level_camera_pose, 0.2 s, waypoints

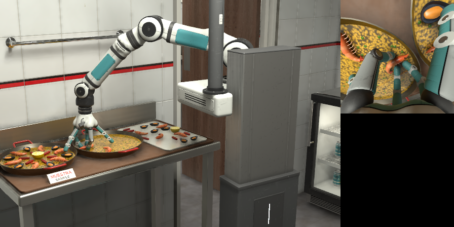R -377 662 1936, -3 100 -2, -60 0 80, 27, tips 0 -22 147, 110 -36 131, 13 17 147, -13 17 146, -111 -36 131. Base. Camera 705, 0 26 97, 100 0 0
R406665734497600498440500580027t500500500i500500500m500500500r500500500l500500500 B500500500

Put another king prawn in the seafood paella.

R406663735497600498440500580028i502499498m501501500l498500499
